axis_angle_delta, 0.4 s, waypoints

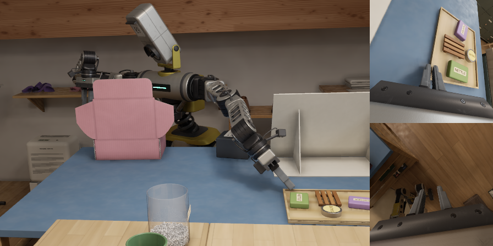R 275 -297 140, 16 -1 -99, -1 -100 1, 30. L 457 763 24, -9 68 -73, 84 44 30, 6. Base. Camera 1635 1266 537, -78 -58 -24, -59 81 -4

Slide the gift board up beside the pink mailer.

right position: 0.0 0.0 0.0
left position: 6.3 -13.7 0.0; rotation: -0.94 -0.23 -0.26 19.4; gripper: 0.0
base: 0.0 0.0 0.0
